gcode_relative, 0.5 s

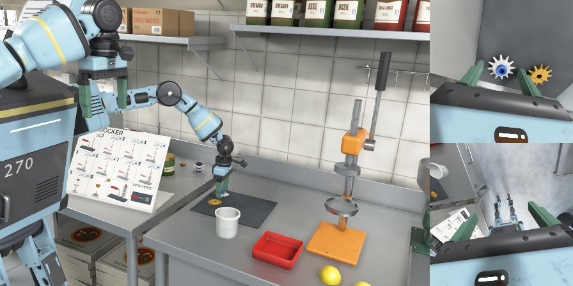R 429 -52 491, 0 0 -100, 0 -100 0, 110. L 456 611 23, 0 1 -100, 8 -100 -1, 74. Base. Camera 1030 -730 684, -40 87 -29, 90 43 5

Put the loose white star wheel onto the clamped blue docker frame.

T2 G91 G1 X0.4 Y0.0 Z-2.1 A0.0 B0.0 C0.5 S33.8
